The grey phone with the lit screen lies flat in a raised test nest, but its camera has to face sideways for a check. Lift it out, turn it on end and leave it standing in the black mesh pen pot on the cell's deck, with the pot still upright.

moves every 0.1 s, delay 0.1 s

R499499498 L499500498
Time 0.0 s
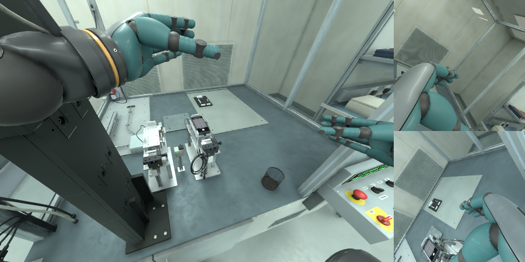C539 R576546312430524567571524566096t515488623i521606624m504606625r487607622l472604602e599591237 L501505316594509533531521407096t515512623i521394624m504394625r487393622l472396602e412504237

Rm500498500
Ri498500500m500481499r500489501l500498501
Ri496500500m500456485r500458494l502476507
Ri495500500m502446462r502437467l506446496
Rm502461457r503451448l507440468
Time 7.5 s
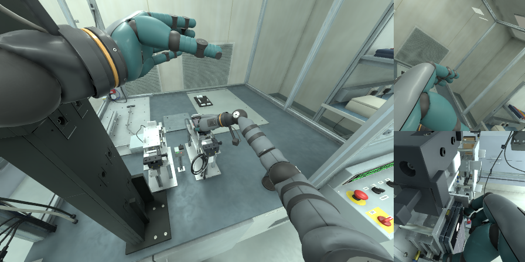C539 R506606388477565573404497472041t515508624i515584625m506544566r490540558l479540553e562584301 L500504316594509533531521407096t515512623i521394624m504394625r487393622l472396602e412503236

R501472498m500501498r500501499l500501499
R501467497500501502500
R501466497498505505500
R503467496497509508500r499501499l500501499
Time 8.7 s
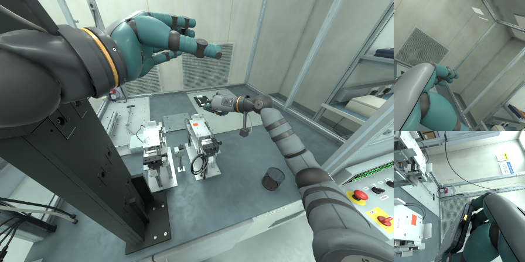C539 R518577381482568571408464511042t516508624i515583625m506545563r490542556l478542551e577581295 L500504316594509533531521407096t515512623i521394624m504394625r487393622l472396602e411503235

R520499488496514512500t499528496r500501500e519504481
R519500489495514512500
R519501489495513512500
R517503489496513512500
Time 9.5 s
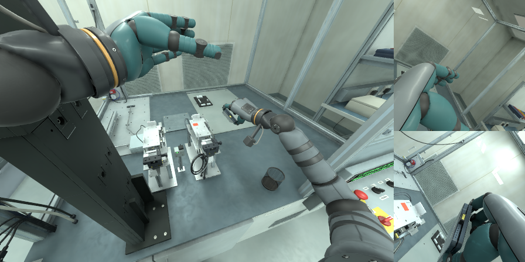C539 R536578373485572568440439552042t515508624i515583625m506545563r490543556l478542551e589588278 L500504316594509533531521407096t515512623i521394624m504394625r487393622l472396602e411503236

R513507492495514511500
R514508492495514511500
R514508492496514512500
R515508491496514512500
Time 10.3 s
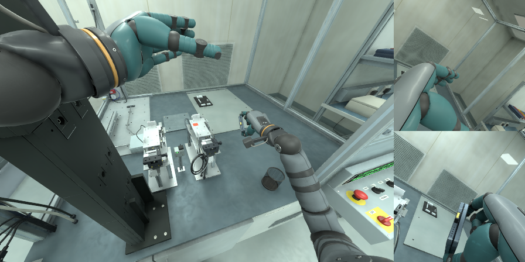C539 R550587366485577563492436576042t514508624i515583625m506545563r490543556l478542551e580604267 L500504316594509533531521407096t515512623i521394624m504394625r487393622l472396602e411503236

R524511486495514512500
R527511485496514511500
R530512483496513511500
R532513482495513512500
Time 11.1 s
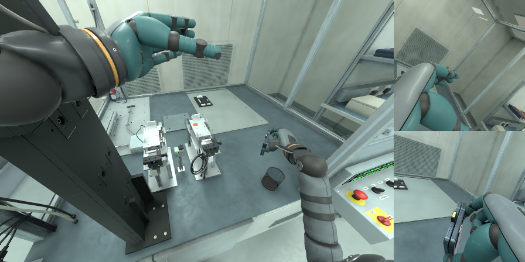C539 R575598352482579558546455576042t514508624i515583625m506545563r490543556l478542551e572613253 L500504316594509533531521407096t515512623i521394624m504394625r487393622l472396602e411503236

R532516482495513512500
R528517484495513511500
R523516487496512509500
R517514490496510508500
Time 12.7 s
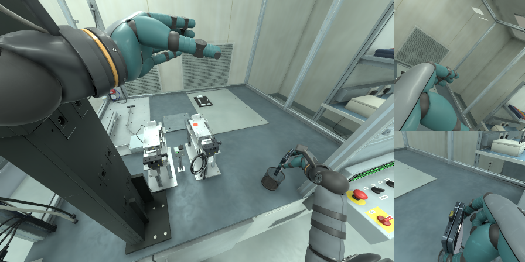C539 R596614342477580555579483559042t514508624i515583625m506545563r490543556l478542551e567616248 L500504316594509533531521407096t515512623i521394624m504394625r487393622l472396602e411504236

hold
hold
R500502499500502501500
R499506500500503501500
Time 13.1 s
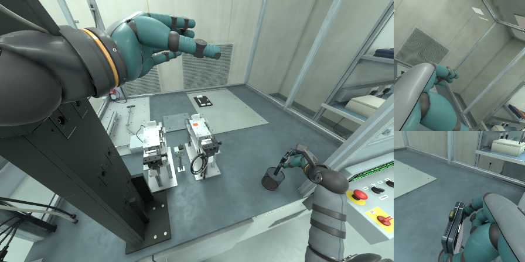C539 R596614342477580555579483559042t514508624i515583625m506545563r490543556l478542551e567616248 L500504316594509533531521407096t515512623i521394624m504394625r487393622l472396602e411503236

R499508500
R498508499
R497506496
R496504495
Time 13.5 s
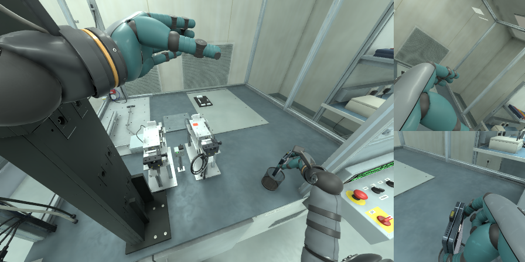C539 R596618342478580555581484557042t514508624i515583625m506545563r490543556l478542551e564617247 L500504316594509533531521407096t515512623i521394624m504394625r487393622l472396602e411503236

R496502496500500501500
R498503498499500502500
R501504500498500503500
R502504501497500503500
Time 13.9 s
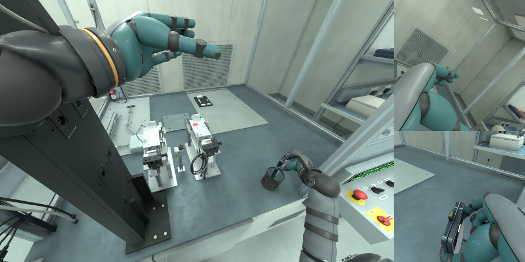C539 R595620342477580555581485557042t514508624i515583625m506545563r490543556l478542551e563617246 L500504316594509533531521407096t515512623i521394624m504394625r487393622l472396602e411504236

R502503500498500502500
R501501499499500501500
R500500499
hold
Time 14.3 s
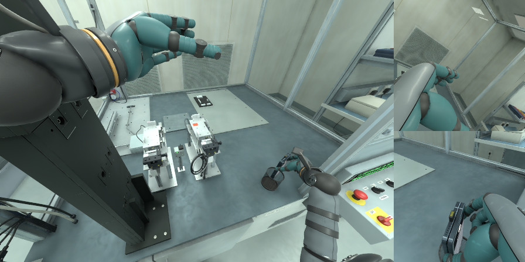C539 R595622342474581552581490557042t514508624i515583625m506545563r490543556l478542551e564617247 L500504316594509533531521407096t515512623i521394624m504394625r487393622l472396602e411503236

hold
hold
R503504501497500504500
R506510504495500508500
R507515504495500507500
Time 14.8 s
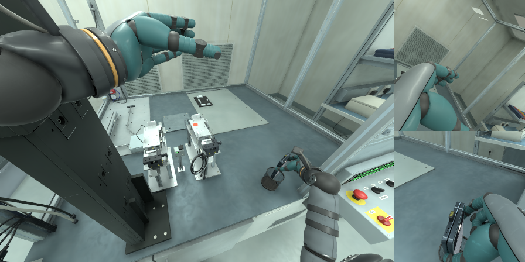C539 R596623343472582550582493557042t514508624i515583625m506545563r490543556l478542551e565617249 L499504316594509533531521407096t515512623i521394624m504394625r487393622l472396602e411504236

R505520502497500504500
R502522500499500502500
R499523499
R499520499t504528496
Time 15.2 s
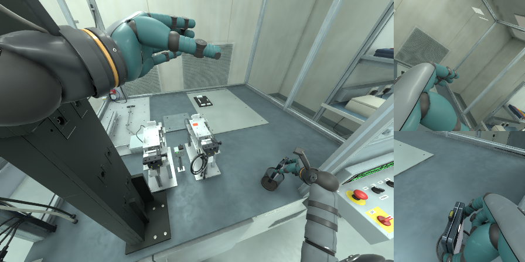C539 R598632344465582546582502557042t514508624i515583625m506545563r490543556l478542551e566616251 L499504316594509533531521407096t515512623i521394624m504394625r487393622l472396602e411504236

R500517498
R500511498
R499507499
R499503499
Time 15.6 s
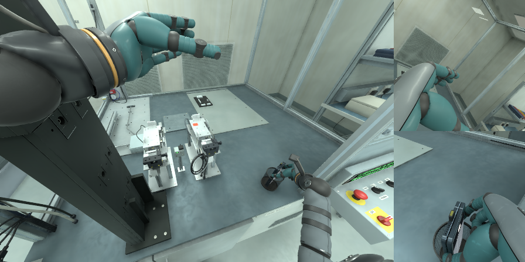C539 R598640344465582546582502557042t515508624i514583625m506545563r490543556l478542551e564617249 L500504316594509533531521407096t515512623i521394624m504394625r487393622l472396602e411503236

R500502499
hold
hold
Rt501528496
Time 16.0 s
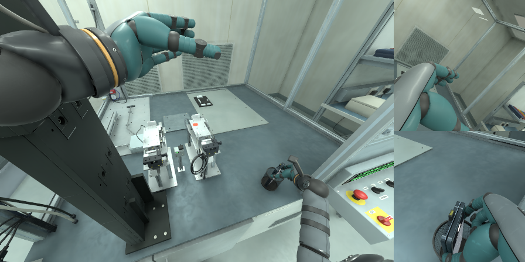C539 R598642344465582546582502557042t516508624i515583625m506545563r490543556l478542551e564617249 L499504316594509533531521407096t515512623i521394624m504394625r487393622l472396602e411504236

hold
R499500499t500521498i502479498
Rt500507500i501493500
Rt500499500i500501500
Rt500499500i500501500
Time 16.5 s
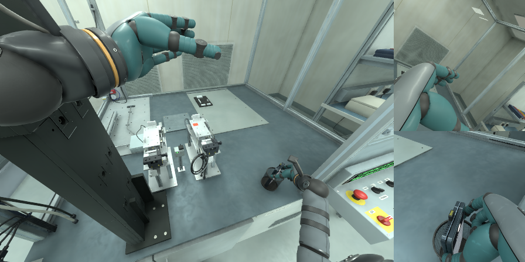C539 R598642344466582546582502557043t516507624i515584625m506545563r490543556l478542551e564617249 L500504316594509533531521407096t515512623i521394624m504394625r487393622l472396602e411503236

Rt500499500i499502500
Rt500499500i499502500
Rt500496500i500506500m500500502r500499501l500499501
Rt500495500i501506500m500499505r500499502l501497503
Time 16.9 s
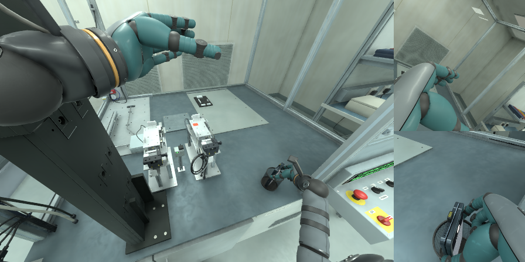C539 R598642344465582546582502557047t516504624i514587625m506545563r490543556l478542551e564617249 L500505316594509533531521407096t515512623i521394624m504394625r487393622l472396602e411503236

Rm500498507r500498506l500499504
Rt499500500m500499507r500499504l500499503
R500498499t499499500i500503500m500500506l501499505
R500492498t500493500i500509500r500498503l501499504
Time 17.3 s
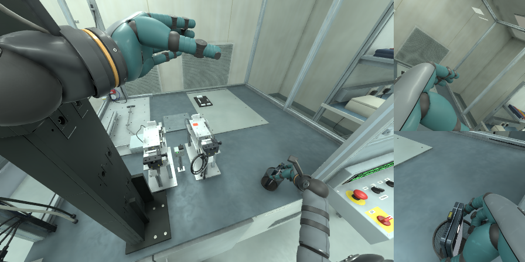C539 R598642344465582546582502557053t515500624i515592625m506543571r490541561l478540555e564617249 L500504316594509533531521407096t515512623i521394624m504394625r487393622l472396602e411504236

R501485497t500490499i500511499r500498503l501500504
R502478496m500500501r500499503
R502472495
R502466494t500499500r500501501
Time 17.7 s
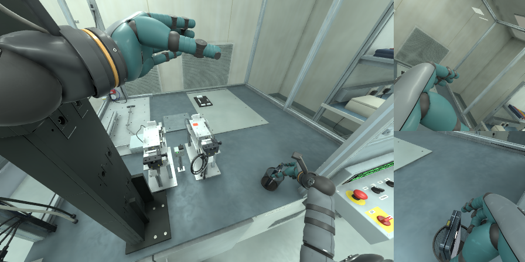C539 R599635343466582546582502557068t515491624i515603625m506544574r490539564l479539559e565616250 L500504316594509533531521407096t515512623i521394624m504394625r487393622l472396602e411504236

R503463494r500501501
R503463494r500501501
R503466495
R502472496
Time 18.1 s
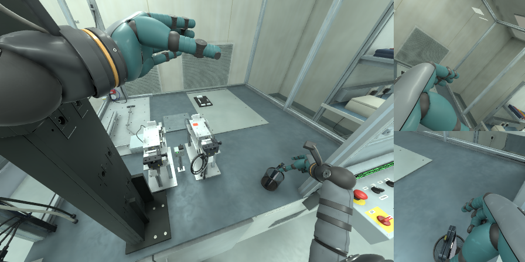C539 R600619341466582546582502557068t515490624i515603624m506543574r490540566l479539560e570614252 L500504316594509533531521407096t515512623i521394624m504394625r487393622l472396602e411504236

R501478496
R500487497
hold
hold
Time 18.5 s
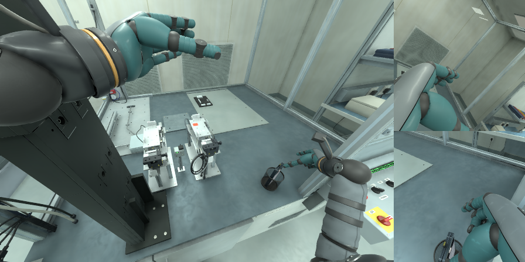C539 R601612340466582546582502557068t515490624i515603624m506543574r490540566l479539560e574612254 L499504316594509533531521407096t515512623i521394624m504394625r487393622l472396602e411504236

hold
hold
hold
hold
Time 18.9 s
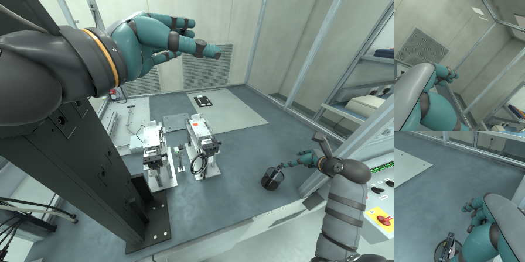C539 R601612340465582546582502557068t515490624i515603624m506543574r490540566l479539560e574612254 L499504316594509533531521407096t515512623i521394624m504394625r487393622l472396602e411504236

hold
hold
hold
hold
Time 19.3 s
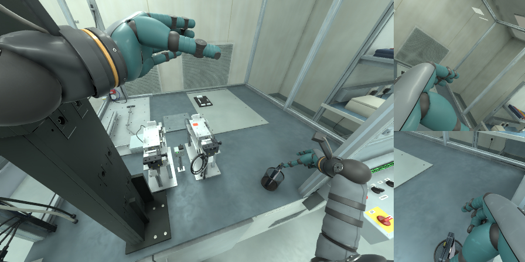C539 R601612340465582546582502557068t515490624i515603624m506543574r490540566l479539560e574612254 L499504316594509533531521407096t515512623i521394624m504394625r487393622l472396602e411504236

done
